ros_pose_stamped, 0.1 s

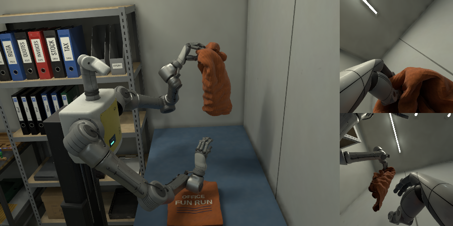R 568 207 311, 50 80 34, -17 -29 94, 51, tips 13 17 134, 25 84 135, 6 84 135, -11 85 131. L 553 363 785, 96 29 -1, -1 -1 -100, 5, tips 16 -33 135, 25 -54 136, 8 -55 137, -12 -52 132. Base. Camera 605 -1126 1077, -16 90 -40, 99 14 -7
right_pose: {position: {x: 0.5682, y: 0.2067, z: 0.3113}, orientation: {x: 0.161, y: 0.552, z: 0.787, w: 0.222}}
right_gripper: {position: 0.0510}
right_thumb: {thumb_x: 0.0131, thumb_y: 0.0169, thumb_z: 0.1336}
right_index: {index_x: 0.0247, index_y: 0.0840, index_z: 0.1353}
right_middle: {middle_x: 0.0063, middle_y: 0.0842, middle_z: 0.1354}
right_ring: {ring_x: -0.0111, ring_y: 0.0846, ring_z: 0.1313}
left_pose: {position: {x: 0.5526, y: 0.3633, z: 0.7853}, orientation: {x: -0.572, y: 0.424, z: -0.420, w: 0.564}}
left_gripper: {position: 0.0050}
left_thumb: {thumb_x: 0.0157, thumb_y: -0.0335, thumb_z: 0.1347}
left_index: {index_x: 0.0251, index_y: -0.0543, index_z: 0.1358}
left_middle: {middle_x: 0.0078, middle_y: -0.0549, middle_z: 0.1374}
left_ring: {ring_x: -0.0116, ring_y: -0.0525, ring_z: 0.1323}
base: {forward: 0.0000, left: 0.0000, turn_left: 0.000}

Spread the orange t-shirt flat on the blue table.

right_pose: {position: {x: 0.5579, y: 0.1882, z: 0.3197}, orientation: {x: 0.135, y: 0.497, z: 0.829, w: 0.218}}
right_gripper: {position: 0.0453}
right_thumb: {thumb_x: 0.0130, thumb_y: 0.0196, thumb_z: 0.1341}
right_index: {index_x: 0.0247, index_y: 0.0819, index_z: 0.1354}
right_middle: {middle_x: 0.0063, middle_y: 0.0829, middle_z: 0.1354}
right_ring: {ring_x: -0.0112, ring_y: 0.0836, ring_z: 0.1313}
left_pose: {position: {x: 0.5467, y: 0.3384, z: 0.7994}, orientation: {x: -0.559, y: 0.429, z: -0.433, w: 0.562}}
left_gripper: {position: 0.0004}
left_thumb: {thumb_x: 0.0214, thumb_y: -0.0787, thumb_z: 0.1131}
left_index: {index_x: 0.0185, index_y: -0.0297, index_z: 0.1235}
left_middle: {middle_x: 0.0049, middle_y: -0.0387, middle_z: 0.1280}
left_ring: {ring_x: -0.0111, ring_y: -0.0454, ring_z: 0.1288}
